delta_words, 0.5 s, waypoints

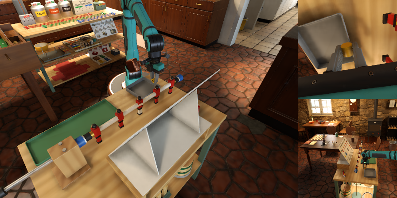R 30 561 804, 1 100 1, 69 0 -72, 23. Base. Camera 672, 0 66 75, 100 0 0

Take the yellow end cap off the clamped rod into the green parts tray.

R left 200 down 20 near 106 tipleft 1 close 11 B500500500
